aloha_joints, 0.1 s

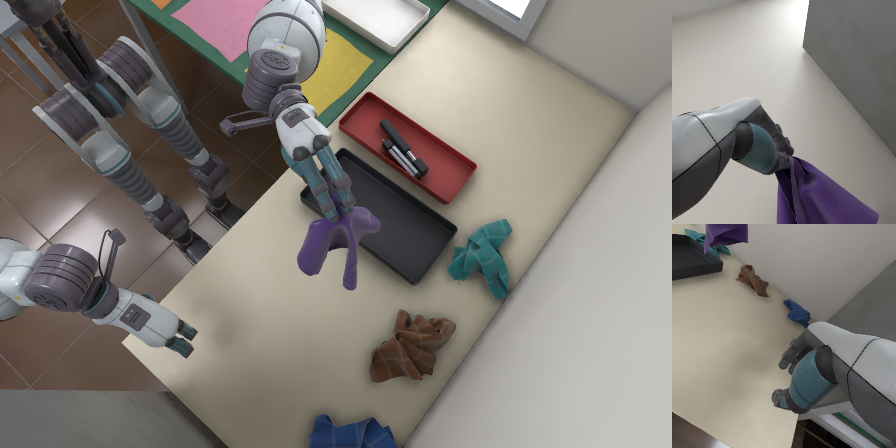R joints -2 45 -13 132 23 -72 33, 458 -272 112, -1 0 -100, 100 8 -1, 39, tips 21 28 153, 30 88 155, 6 88 155. L joints 24 37 -38 132 -29 -39 62, 615 40 394, 83 -31 -46, -44 15 -89, 0, tips 20 -48 154, 31 -63 155, 6 -62 155. Torso joints 569. Base. Camera 784 -165 1047, -21 27 -94, 78 63 0
[0.420, 0.644, -0.666, 2.301, -0.503, -0.683, 1.085, 0.00, 0.020, -0.048, 0.154, 0.031, -0.063, 0.155, 0.006, -0.062, 0.155, -0.040, 0.791, -0.220, 2.296, 0.397, -1.265, 0.575, 0.33, 0.021, 0.028, 0.153, 0.030, 0.088, 0.155, 0.006, 0.088, 0.155, 0.569, 0.000, 0.000, 0.000]

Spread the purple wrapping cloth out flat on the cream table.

[0.420, 0.644, -0.666, 2.300, -0.503, -0.683, 1.085, 0.00, 0.023, -0.070, 0.147, 0.029, -0.049, 0.150, 0.006, -0.055, 0.152, -0.040, 0.791, -0.220, 2.296, 0.397, -1.265, 0.575, 0.33, 0.022, 0.029, 0.153, 0.030, 0.088, 0.155, 0.006, 0.088, 0.154, 0.569, 0.000, 0.000, 0.000]
